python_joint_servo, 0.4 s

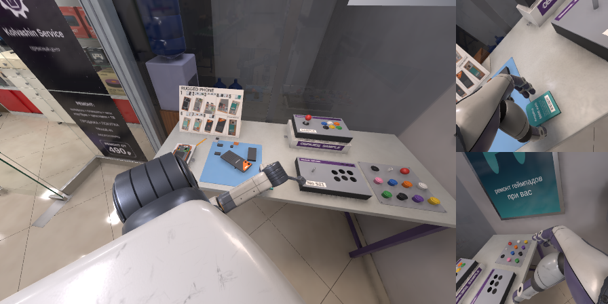R joints 79 53 -66 139 -147 88 -43, 530 -135 416, 58 58 -57, 73 -68 7, 96, tips 15 -12 123, 21 106 124, 4 106 125, -13 107 122, -28 104 102. L joints 2 13 -6 113 -17 -92 47, 479 311 42, -3 4 -100, -72 -69 0, 65, tips 15 -7 124, 24 -87 126, 6 -87 125, -10 -40 66, -22 -40 59. Torso joints 812. Base. Head 57 46. Camera 94 66 671, 37 59 -72, 84 -54 0
right.servo_j([1.379, 0.934, -1.159, 2.419, -2.569, 1.543, -0.747])
right.gripper.move(0.096)
right.move_thumb(0.015, -0.012, 0.123)
right.move_index(0.021, 0.106, 0.124)
right.move_middle(0.004, 0.106, 0.125)
right.move_ring(-0.013, 0.107, 0.122)
right.move_little(-0.028, 0.104, 0.102)
left.servo_j([0.039, 0.224, -0.109, 1.973, -0.302, -1.601, 0.824])
left.gripper.move(0.065)
left.move_thumb(0.015, -0.007, 0.124)
left.move_index(0.024, -0.087, 0.126)
left.move_middle(0.006, -0.087, 0.125)
left.move_ring(-0.010, -0.040, 0.066)
left.move_little(-0.022, -0.040, 0.059)
torso.move(0.812)
base.move(0.000, 0.000, 0.000)
head.move(1.002, 0.804)

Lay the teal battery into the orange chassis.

right.servo_j([1.380, 0.933, -1.158, 2.419, -2.568, 1.543, -0.747])
left.servo_j([0.033, 0.229, -0.111, 1.968, -0.295, -1.585, 0.836])
left.gripper.move(0.066)
left.move_index(0.024, -0.087, 0.125)
left.move_little(-0.021, -0.040, 0.060)
